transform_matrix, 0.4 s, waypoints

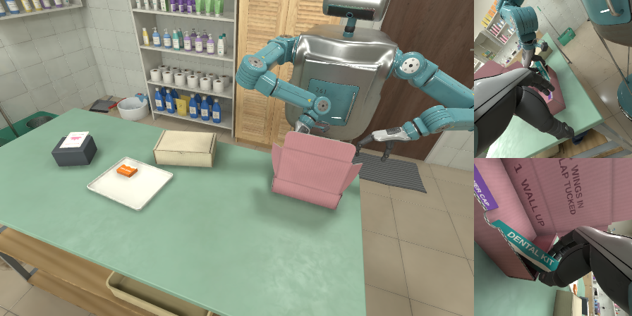R 436 -111 876, 5 -50 -87, 100 5 3, 34, tips 15 21 125, 21 70 126, 4 71 125. L 350 194 913, 3 -14 -99, -17 98 -14, 82, tips 15 2 125, 21 -95 125, 5 -95 125. Base. Camera 1211 -10 1465, -73 -28 -63, -38 93 3
right matrix: -0.025 0.998 0.053 0.436 0.866 0.048 -0.498 -0.111 -0.499 0.033 -0.866 0.876; gripper: 0.034; thumb: 0.015 0.021 0.125; index: 0.021 0.070 0.126; middle: 0.004 0.071 0.125
left matrix: -0.985 -0.170 0.029 0.350 -0.173 0.975 -0.137 0.194 -0.005 -0.140 -0.990 0.913; gripper: 0.082; thumb: 0.015 0.002 0.125; index: 0.021 -0.095 0.125; middle: 0.005 -0.095 0.125
base: 0.000 0.000 0.000

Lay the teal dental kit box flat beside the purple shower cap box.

right gripper: 0.017; thumb: 0.015 0.031 0.123; index: 0.021 0.064 0.124; middle: 0.004 0.069 0.125
